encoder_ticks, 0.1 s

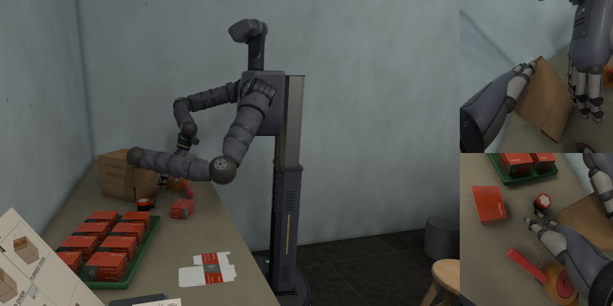R joints 76 1 -104 100 54 -76 84, 368 118 883, -29 -13 -95, 87 37 -31, 38, tips 72 87 85, 25 134 107, 4 146 109, -17 142 101, -40 122 86. L joints 28 37 -29 87 103 -63 -69, 533 131 924, 12 -48 -87, -18 85 -49, 29, tips 56 -104 74, 27 -143 97, 4 -153 102, -18 -145 98, -40 -123 86. Torso joints 751. Base. Camera 254 1364 1320, -7 -97 -25, -100 7 1
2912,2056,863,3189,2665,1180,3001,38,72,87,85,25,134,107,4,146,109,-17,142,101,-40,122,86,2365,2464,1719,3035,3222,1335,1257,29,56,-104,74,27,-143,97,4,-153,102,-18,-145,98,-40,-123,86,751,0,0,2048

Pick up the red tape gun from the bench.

2912,2057,863,3187,2666,1181,2999,90,32,-1,126,21,108,124,4,113,124,-13,114,120,-31,109,99,2372,2464,1707,3027,3207,1332,1268,14,55,-104,74,27,-139,102,4,-149,106,-19,-142,99,-39,-118,91,751,0,0,2048
